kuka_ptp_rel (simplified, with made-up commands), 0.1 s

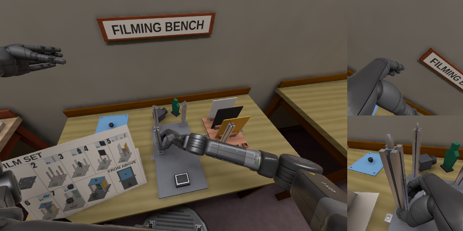R joints 45 26 -81 102 24 -39 86, 393 94 95, -16 61 -78, 97 25 -1, 16, tips 15 29 124, 24 60 125, 6 60 125, -10 43 56, -22 42 51. L joints 23 48 29 120 64 -83 84, 455 387 495, 59 -73 -34, -74 -66 12, 96, tips 15 12 123, 21 -106 124, 4 -106 125, -13 -107 122, -28 -104 102. Torso joints 382. Base. Head 4 49. Camera 69 7 691, 65 4 -75, 7 -100 0

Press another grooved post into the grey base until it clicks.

R: GRIP(1.2)
